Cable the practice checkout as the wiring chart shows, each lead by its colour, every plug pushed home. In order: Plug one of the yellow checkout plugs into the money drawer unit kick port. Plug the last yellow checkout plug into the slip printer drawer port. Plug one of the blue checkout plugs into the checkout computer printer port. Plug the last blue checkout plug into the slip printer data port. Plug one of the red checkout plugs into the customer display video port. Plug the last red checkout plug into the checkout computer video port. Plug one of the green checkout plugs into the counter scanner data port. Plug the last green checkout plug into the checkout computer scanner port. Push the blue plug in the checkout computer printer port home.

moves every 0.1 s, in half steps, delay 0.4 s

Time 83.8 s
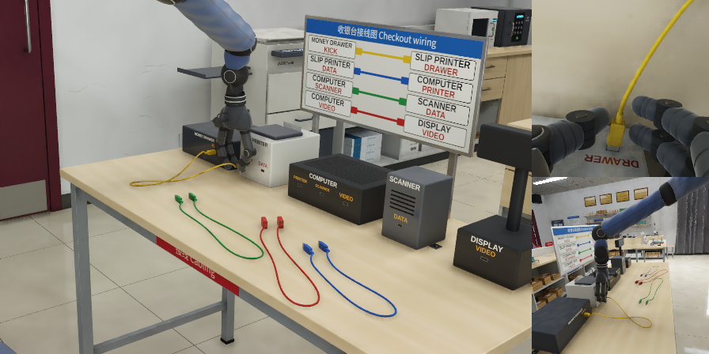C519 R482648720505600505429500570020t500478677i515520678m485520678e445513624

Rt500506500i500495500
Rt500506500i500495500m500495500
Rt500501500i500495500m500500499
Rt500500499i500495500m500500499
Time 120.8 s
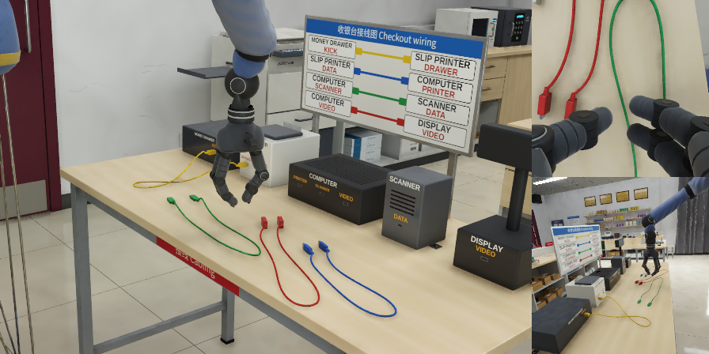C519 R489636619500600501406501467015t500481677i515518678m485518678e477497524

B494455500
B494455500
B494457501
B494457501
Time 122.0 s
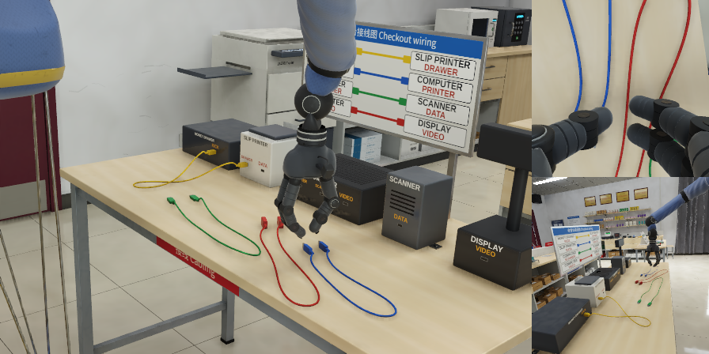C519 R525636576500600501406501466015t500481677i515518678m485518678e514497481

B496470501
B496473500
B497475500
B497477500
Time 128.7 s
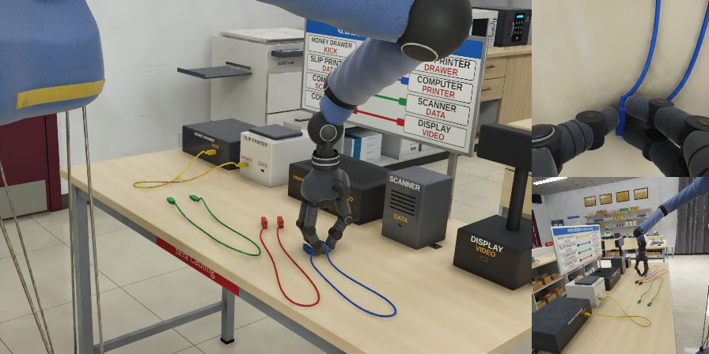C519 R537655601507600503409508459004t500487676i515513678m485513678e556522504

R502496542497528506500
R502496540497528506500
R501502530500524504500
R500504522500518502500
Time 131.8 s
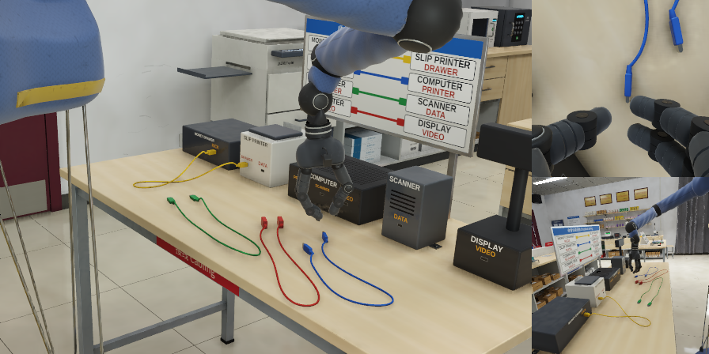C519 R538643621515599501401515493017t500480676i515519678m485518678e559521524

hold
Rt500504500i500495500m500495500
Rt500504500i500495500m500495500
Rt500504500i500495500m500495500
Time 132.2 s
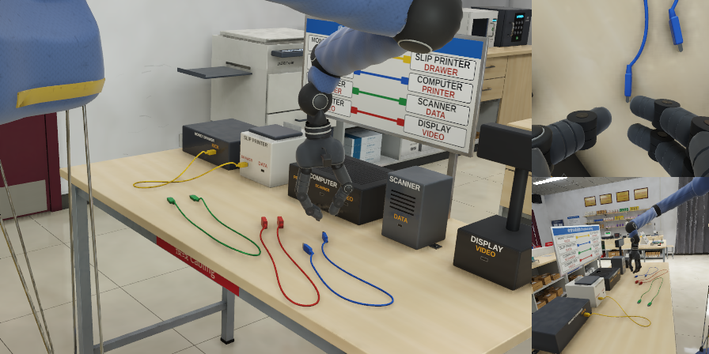C519 R538643621515599501401515493017t500480676i515519678m485518678e559521525

Rt500504500i500495500m500495500
Rt500504500i500495500m500495500
Rt500504500
Rt500501500i500499500m500499500
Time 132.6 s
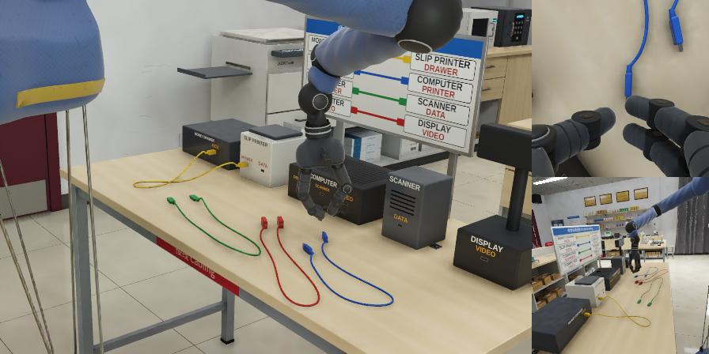C519 R538643621515599501401515493007t500484676i515513678m485513678e559521525

Rt500509496i500492497m500492497
Rt500519490i500484492m500484492
Rt500528484i500477488m500477488
Rt500522487i500482490m500482490
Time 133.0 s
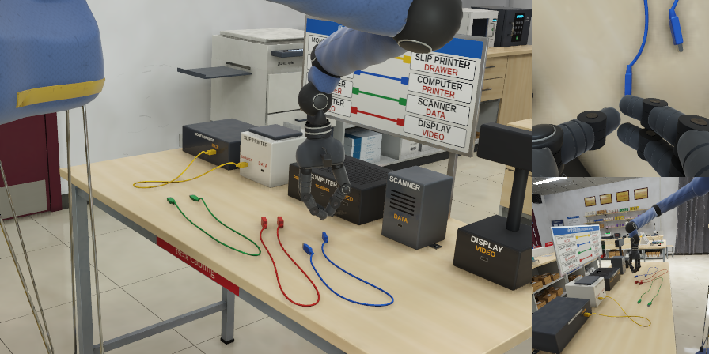C519 R538643621515599501401515493000t500490676i515507678m485507678e559521525

Rt500516492i500487494m500487494
Rt500509495i500492496m500492496
R496496498t500503498i500497499m500497499
Rt500498500i500501500m500501500
Rt500497501i500503501m500503501
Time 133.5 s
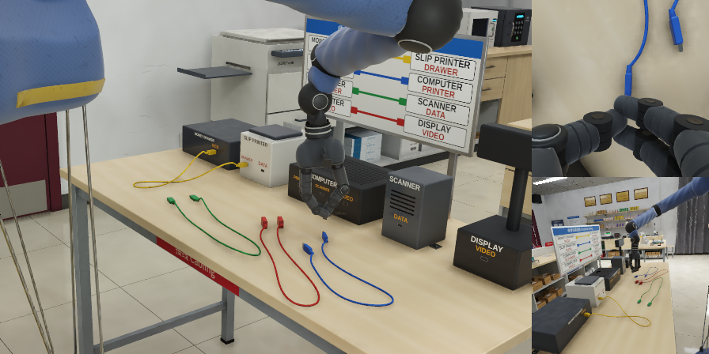C519 R538643621515599501401515493000t500495674i515503676m485503677e559521525

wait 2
R491512485501498490500
R487524471502496482500
R485532466502494480500
R488528475502496482500t500510495i500491496m500491496
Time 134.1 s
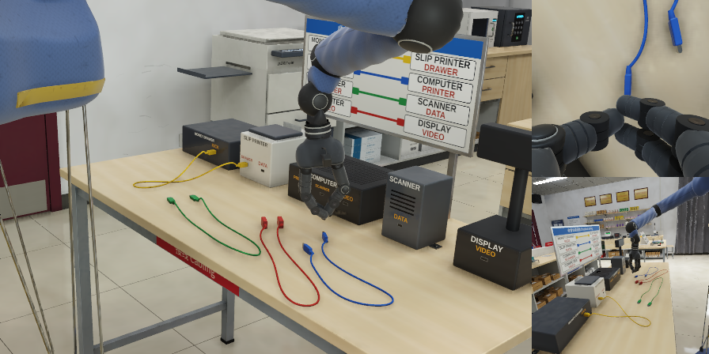C519 R538643621515599501401515493000t500492675i515506677m485506677e559521524

R490528483501498488500t500521488i500483491m500483491
R495522493t500524486i500480490m500480490
R498514498t500517491i500486493m500487493
R496506500t500510495i500492496m500492496
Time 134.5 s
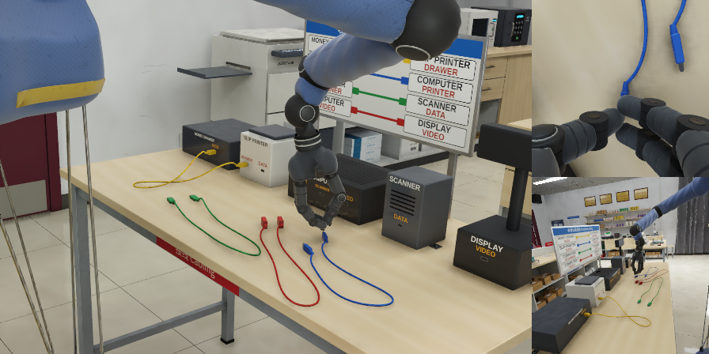C519 R536648615526597502404526490000t500491675i515506677m485506678e558524523

R496504500t500504498i500496499m500496499
R496506500t500513492i500489494m500489494
Rt500523485i500481489m500481489
R498506500t500523486i500480489m500480489
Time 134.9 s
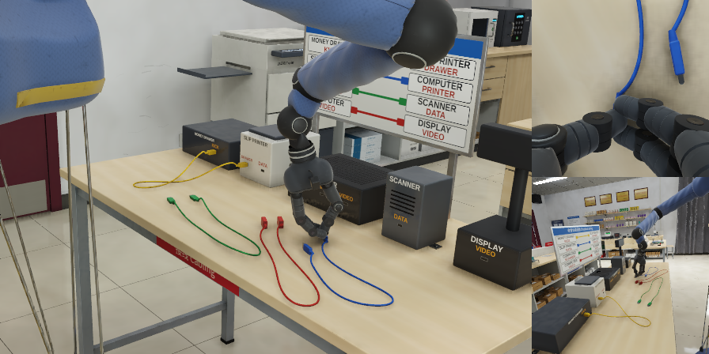C519 R536653614529596503405530490000t500495673i515503676m485503676e557527523

hold
hold
R502504498t500523487
R508504499m500480490
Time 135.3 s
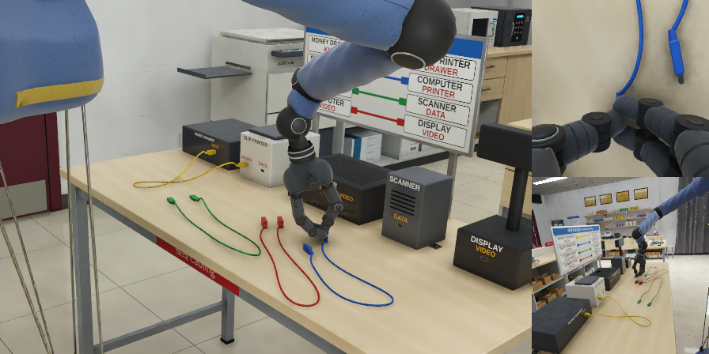C519 R536653614530595503405530490000t500495673i515503676m485503676e557528523

R514504501i500480490
R514506501t500522488i500481491m500481491
R512508499499500506500t500519490i500484492m500484492
R510508499499500510500t500516492i500488494m500488494
R508506499498500516500t500517491i500488494m500488494
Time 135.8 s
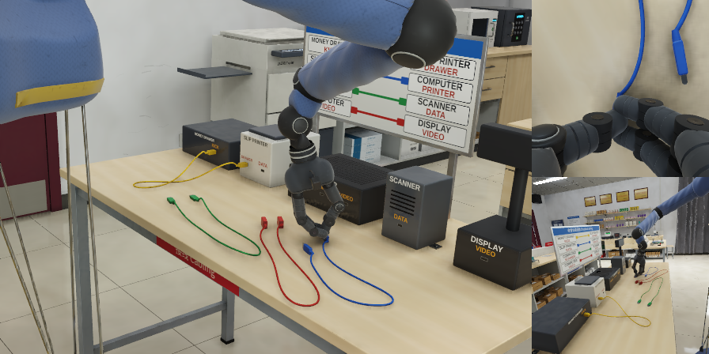C519 R537653614530595503405530490000t500495673i515503676m485503676e557527522

R508498503498500522500t500517491
R510500501497498526500t500518491i500486493m500486493
R508502501497498526500t500519490
R508504501497500526500i500485492m500485492
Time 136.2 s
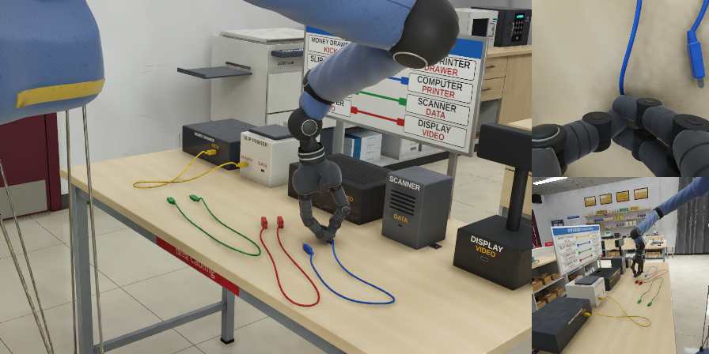C519 R540654614525597502404525490000t500495674i515502676m485502676e557527521

R506506501497500526500t500520489
R502506500498500516500i500484492m500484492
Rt500515492i500488494m500488494
R498506500t500509495i500493496m500493496
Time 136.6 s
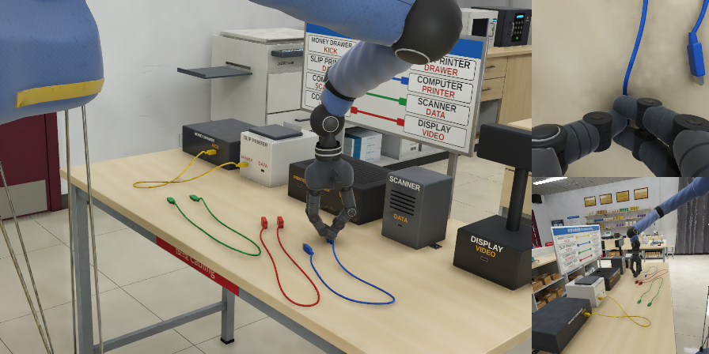C519 R541654614508600501401508489000t500495674i515502676m485502676e557525517

Rt500504498i500497499m500498499
R498504500t500498501i500502501m500502501
R496494500t500496502i500504502m500504502e502494500
R496484502t500496501e504488500
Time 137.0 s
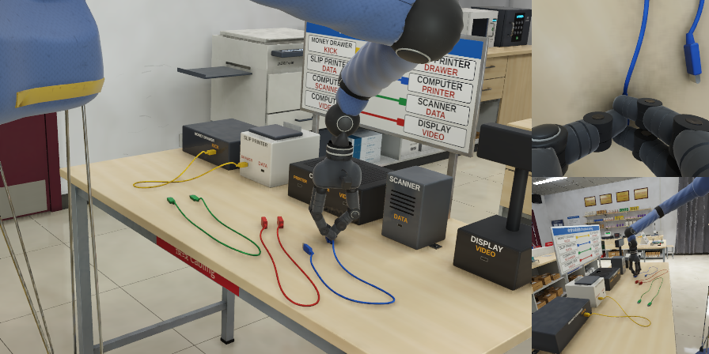C519 R542654615498600500401498489000t500495674i515503676m485503676e557525517

R495468514
R493454525500500498500
R493456533500500496500t500504498i500497498m500497498
R493468533t500516492i500488494m500488494
R496482522t500525485i500479489m500479489
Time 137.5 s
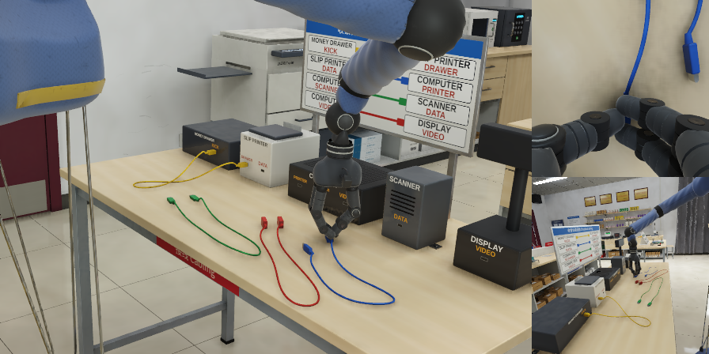C519 R542652615498600500401498489000t500492675i515506677m485506678e558523517

Rt500522487i500481490m500481490
R498498500t500515491i500487493m500487493
R496498500500500498500t500509495i500492496m500492496
R496496500t500504498i500497499m500497499
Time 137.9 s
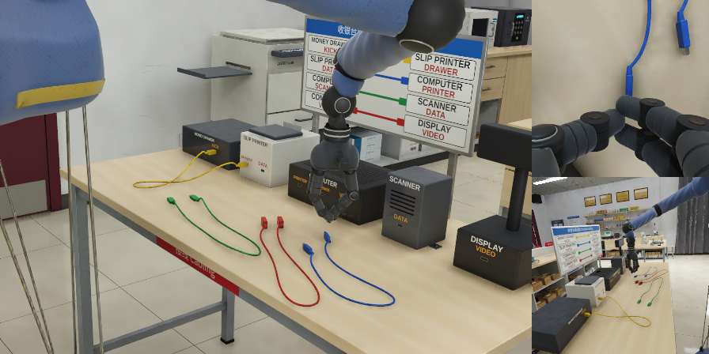C519 R541645622500600500401500489000t500494673i515504676m485504676e559521521

Rt500498501i500501501m500502501
R496498498500500498500t500495502i500504502m500504502
R489506487501498486500
R481514472503494472500
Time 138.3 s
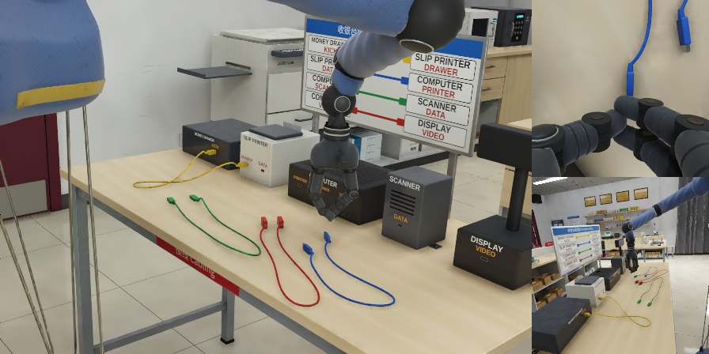C519 R541645622500600500401500489000t500494673i515503676m485503676e559521522

R475520465503494466500t500504498i500497498m500497498
R477520468505494466500t500516492i500487494m500487494
R482524478505496474500t500526485i500479489m500479489
R487526487502498484500t500523487i500482490m500482490
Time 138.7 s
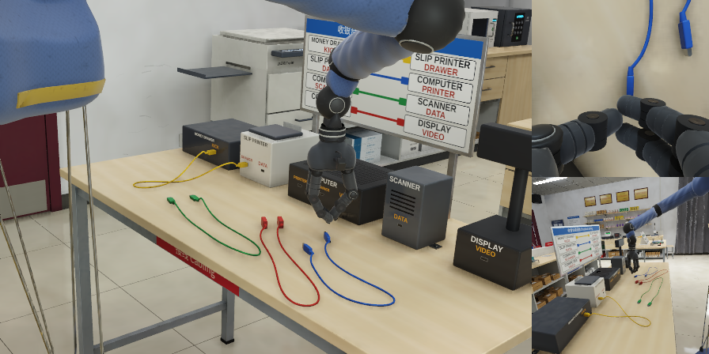C519 R540646620507600501401507488000t500490675i515506678m485507678e559521522

R494518495t500516492i500488494m500487494
R498508500t500509495i500492496m500492496
R496504500t500504498i500497499m500497499
R496506500t500505497i500495498m500495498
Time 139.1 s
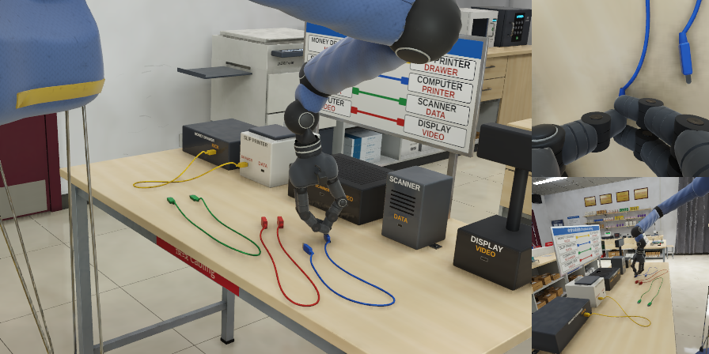C519 R537651614527596504405527485000t500495673i515503676m485503676e557525520

R496506500t500517491i500486493m500486493
Rt500523486i500481489m500481489
Rt500520489i500483491m500483491
Rt500521489i500483491m500483491
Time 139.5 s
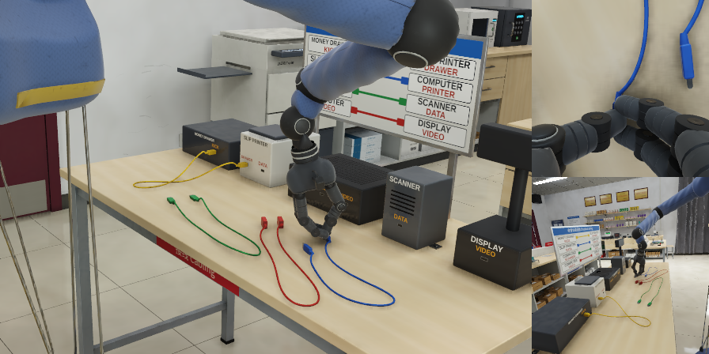C519 R537653614529596504406529484000t500494673i515504676m485504676e557527521

Rt500521489i500482491m500482491
R502504500t500522488
R508504501t500523488i500480490m500480490
R512504501t500523487
R514508501500500502500t500522488i500480490
R514510501499500506500t500519489i500483491m500483491e501494492
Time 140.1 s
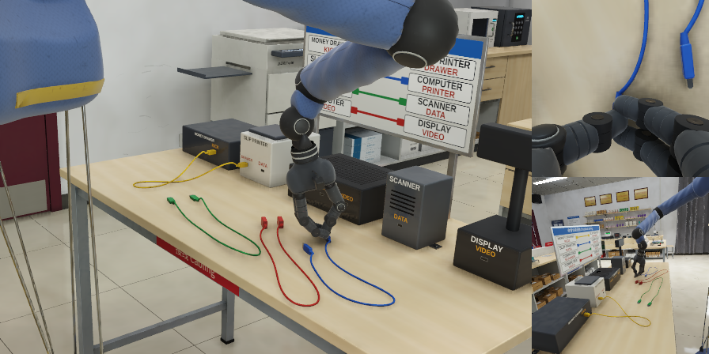C519 R537653614529596504406530484000t500496672i515503676m485503676e557527521

R512510501499500512500t500516491i500486493m500486493
R508508501496500518500t500515492i500488494m500488494
R508502501496500522500t500515492
R510500501496500524500t500516492
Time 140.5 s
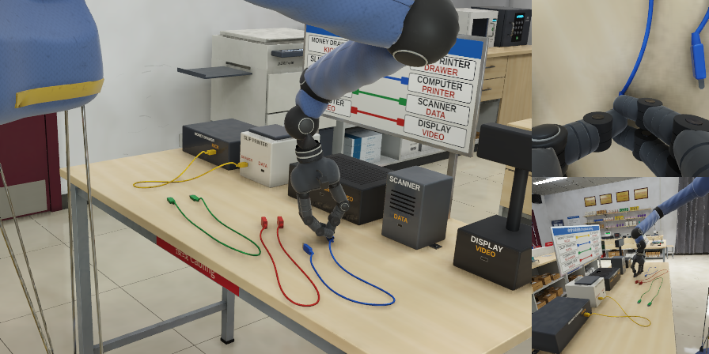C519 R540653615528596504405529484000t500495674i515502676m485502676e557526520

R510502501497500526500t500517491i500486493m500487493
R508504501495500526500m500486493
R506506501496500524500t500518490i500485492m500485492
hold
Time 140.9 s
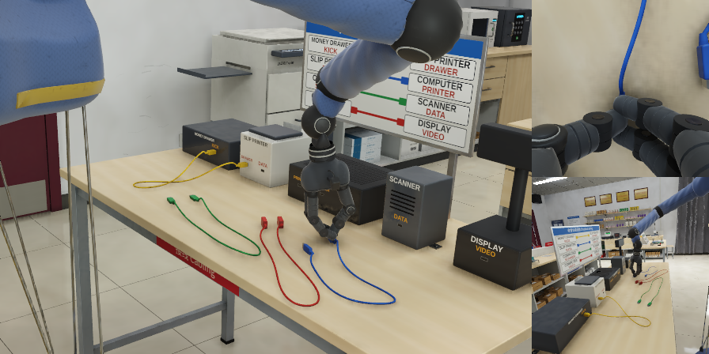C519 R542654615516599502403516484000t500495674i515502676m485502676e557525519

R500506500499500506500t500514493i500488494m500488494
Rt500508496i500494497m500494497
Rt500502499i500498499m500498499
Rt500506497i500495498m500495498
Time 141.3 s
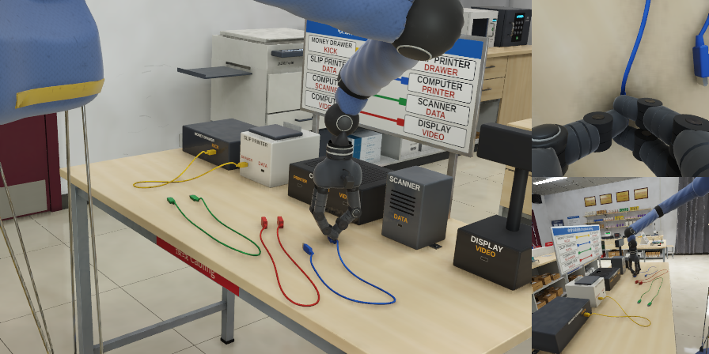C519 R543654615499600499401499484000t500496673i515502676m485503676e558524518

Rt500502499i500498499m500498499
Rt500495501i500506501m500506501
Rt500490503i500511502m500511502
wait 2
Ri500510504m500510504
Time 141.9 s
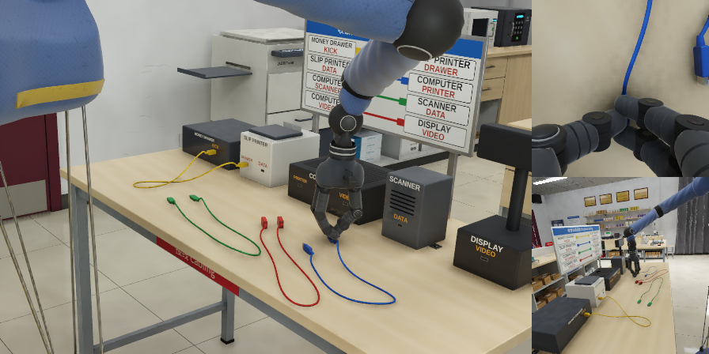C519 R543654615498600499401497484000t500495674i515503676m485503676e558524518

Ri500511504m500510504
R494506497i500511504m500511504
Ri500512504m500512504
Ri500512504m500512504
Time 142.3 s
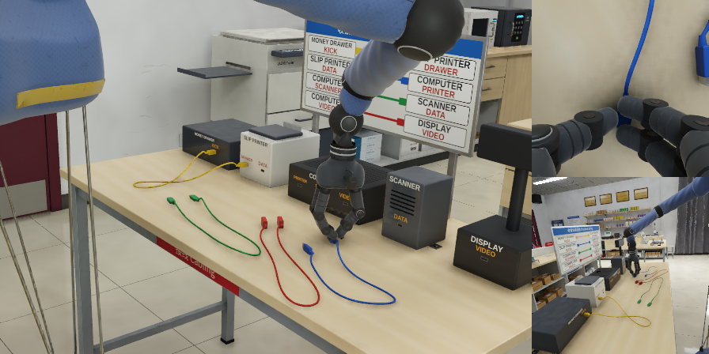C519 R544654615498600499401498484000t500485676i515507675m485508675e558524518

Ri500512504m500512504
Ri500511505m500511505
Ri500511505
R490510497m500510505
R486510497
R486512497500506500500
R492504499500520500500i500498499m500498499
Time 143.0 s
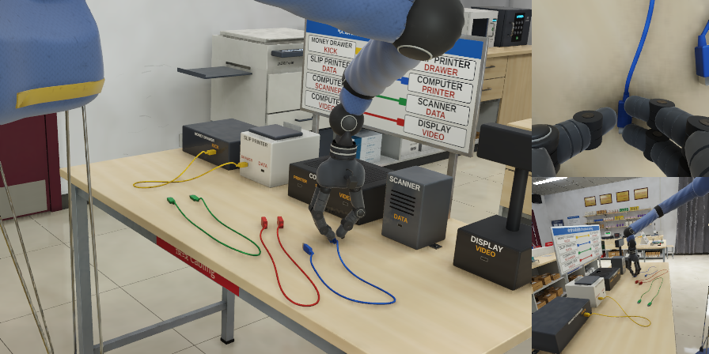C519 R544654615498600500401497484006t500485676i515513677m485513677e558523518

R496500500500532498500i500495498m500496498
R498500500500538498500i500494498m500494498
R500498498500538500500i500494498m500494498
R500498498500538500500
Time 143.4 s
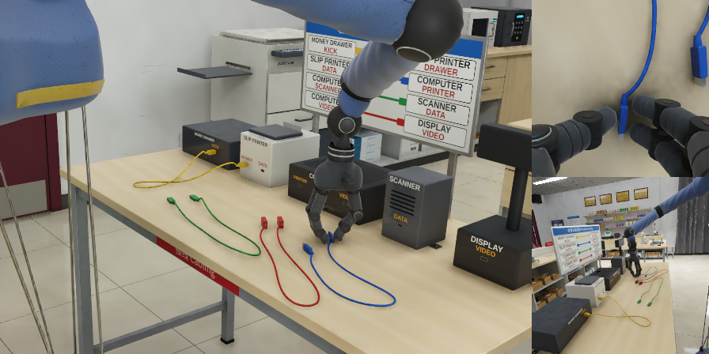C519 R542655615497600499401497485014t500485677i515521681m485520681e558524518

R500498498500532500500t500499500i500498499m500498499e499502494
R498498498500518500500m500498499
hold
R498496500
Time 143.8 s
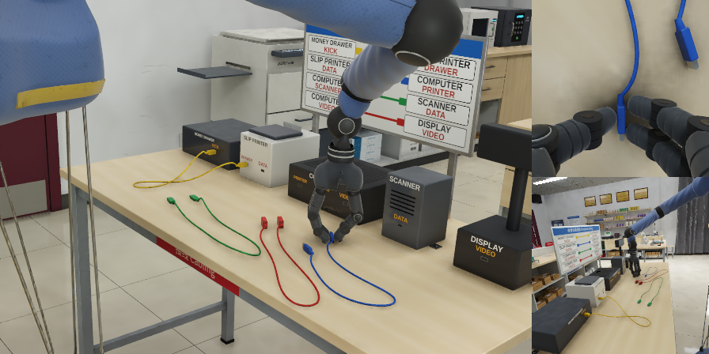C519 R542655615497600500401497510008t500485676i515516679m485516679e557526516

Rt500499501
Rt500495501i500504500m500503500
hold
Rt500495500m500503500
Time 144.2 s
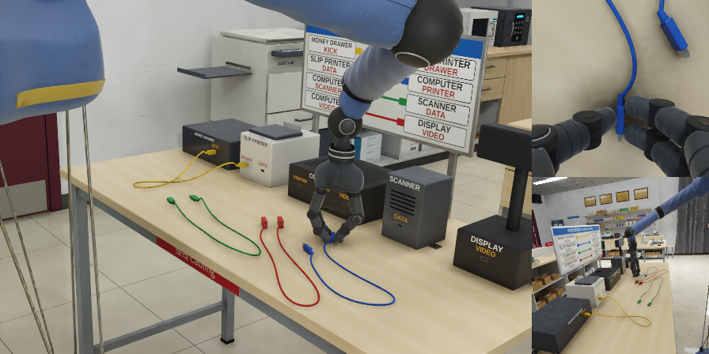C519 R543655614497600500403497525007t500485676i515514678m485514678e557526516

Rt500496500
R498494500
R498482500
R497466506498500496500t500501500
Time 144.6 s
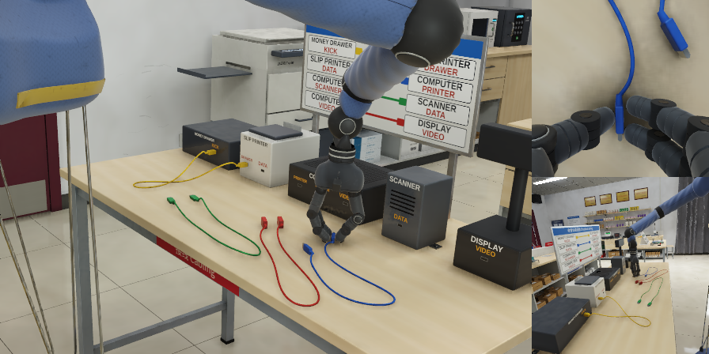C519 R543655614497600500403497525012t500482677i515516678m485516678e557526516

R500454516497500488500t500502500
R501454526494500479500t500503500e510480545
R501462534494500477500e511470567
R501472534494500479500e509472569
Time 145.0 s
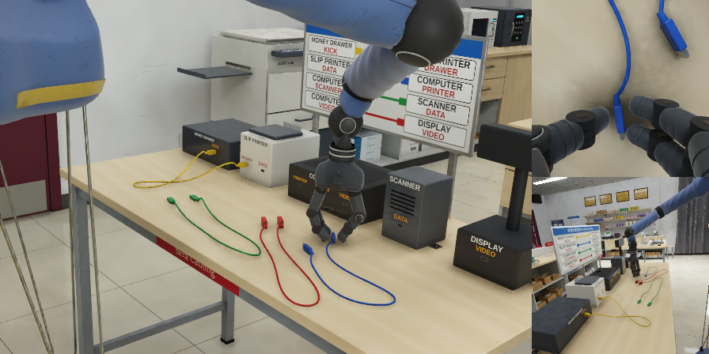C519 R543654614497600500403497525017t500478677i515518678m485517678e557525515

R500484518e504484541
hold
hold
hold
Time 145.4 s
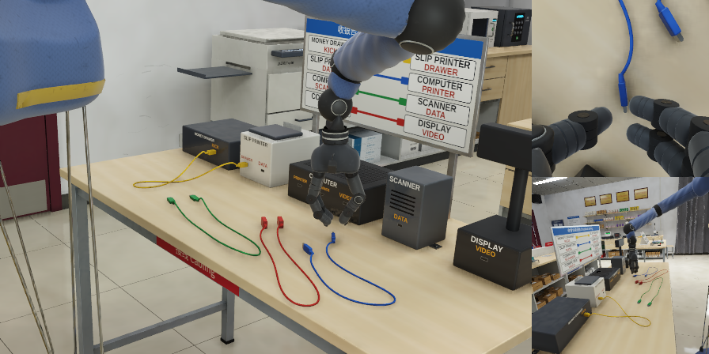C519 R544645619509600498404509525015t500481677i515518678m485517678e559520523

Rt500505500i500496500m500495500
hold
R498496502t500505500i500496500m500495500
Rt500505500i500495500m500495500
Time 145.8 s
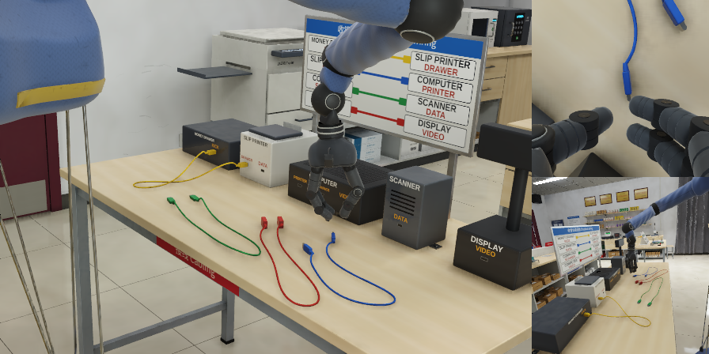C519 R545644621514599496404514525014t500481677i515518678m485517678e559518528

Rt500505500m500495500
Rt500505500i500495500m500495500
Ri500495500m500496500
Rt500503499i500498499m500498499
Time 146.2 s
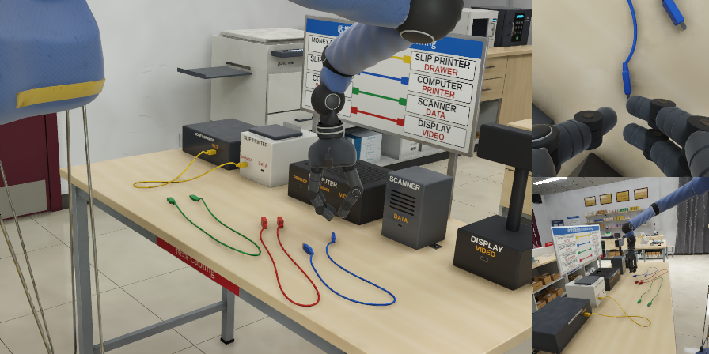C519 R544644622514599496404514525006t500486677i515514678m485513678e559518529

Rt500511495i500492497m500491497
Rt500520490i500486493m500485493
Rt500526484i500480490m500479489
R495502493498496496500t500516492i500488495m500487494
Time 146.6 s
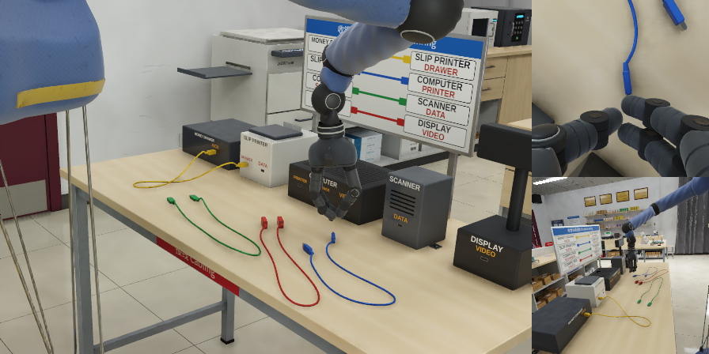C519 R545644621514599496404514525000t500491677i515509678m485508678e560518529

R486512481497486490500t500509495i500493497m500492496
R479520472498478484500t500504497i500497499m500495498
R479524468498476480500t500499500i500501500m500499500
R482526474498480482500t500498500i500503501m500501500
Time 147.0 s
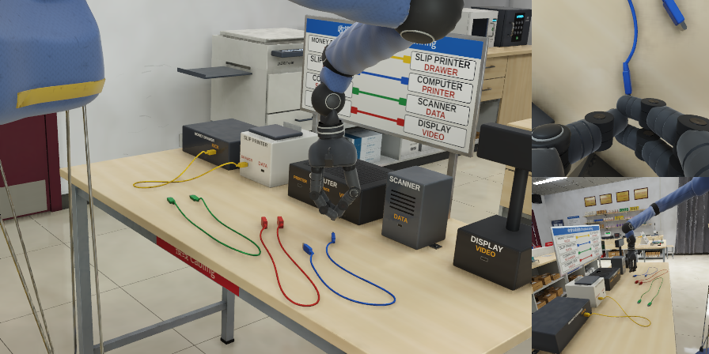C519 R545644622514599496404514525000t500496675i515505676m485505677e560518529

R486528483499486490500i500502501
R493522493500494496500m500501500
R496514498
R498506500
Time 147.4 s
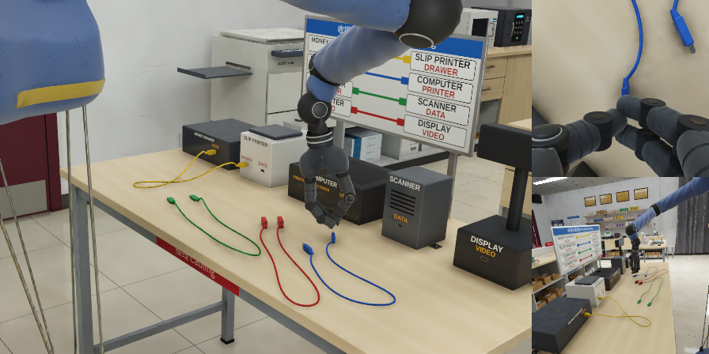C519 R542648617524597497404525512000t500495675i515506677m485505677e559520528

R498504500t500503499i500498499m500498499
R496506498
hold
Rt500504499i500498499
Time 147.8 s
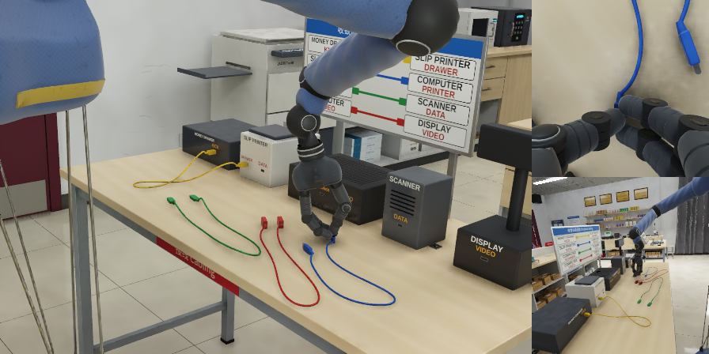C519 R541653614529596498404529505000t500493675i515508677m485506677e558523528

Rt500505499i500497499m500496499
Rt500506499i500496499
R500504498t500507498m500495499
R504504498i500495498m500495498
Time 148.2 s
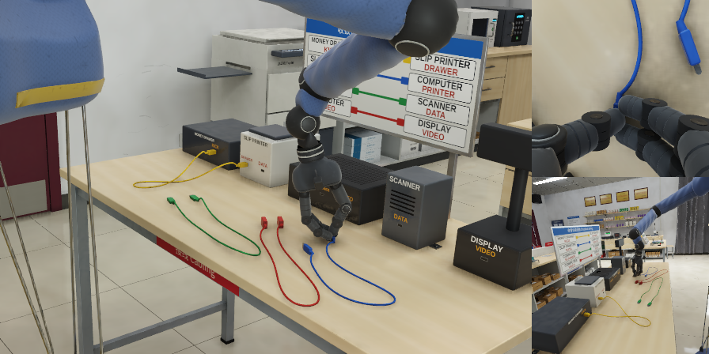C519 R541653614529596499405529505000t500494675i515507677m485506677e558524528

R510506499i500496498
R514506497t500502499i500498499m500497499
R514508497t500503499
R514510497499500506500
R514510497499500514500
R516510498500500518500
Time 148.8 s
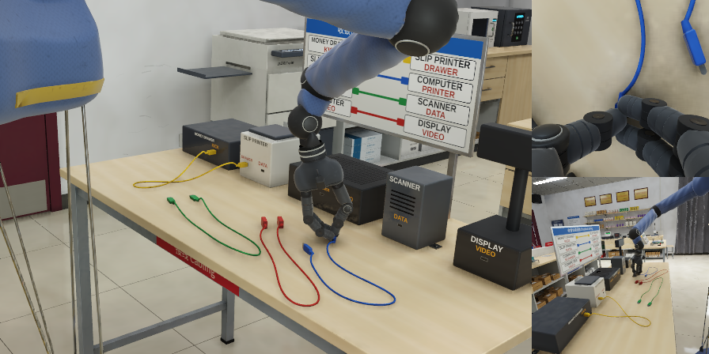C519 R542653614529596499405529505000t500495675i515507677m485506677e558523527

R517512496502502522500
R515514495502502524500e501494472
R512516497502500524500e500496478
R506508499502500524500
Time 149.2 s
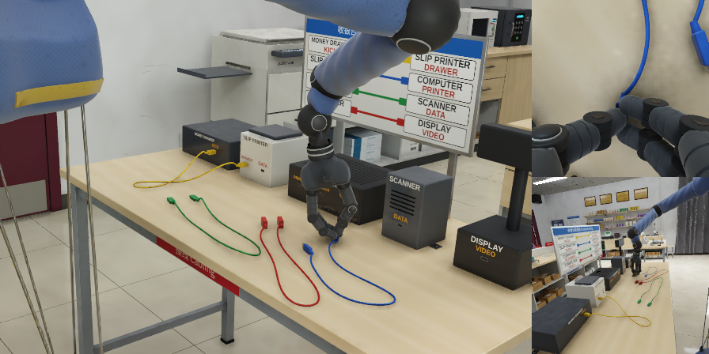C519 R544653614523597498403523505000t500494675i515508677m485507678e558522525

R504508498502500520500t500506498i500498500m500498500
R500510500501500512500t500507497m500497499
Ri500497499m500496499
Rt500508496
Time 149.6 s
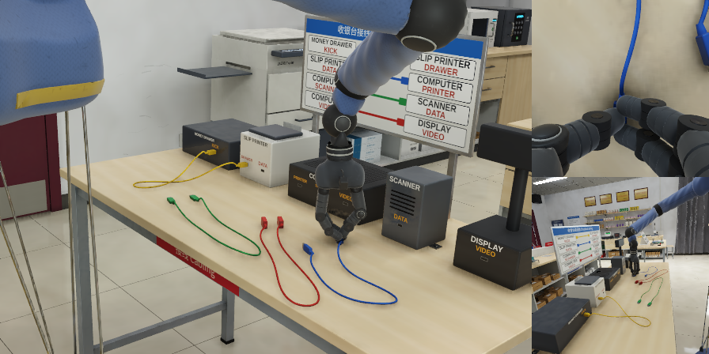C519 R547654614506600500400506506000t500493676i515506676m485504676e559520519

Rt500509496i500496499m500495499
R498508498
R502506498t500510495i500495498m500494498
R504506498t500511495i500494498
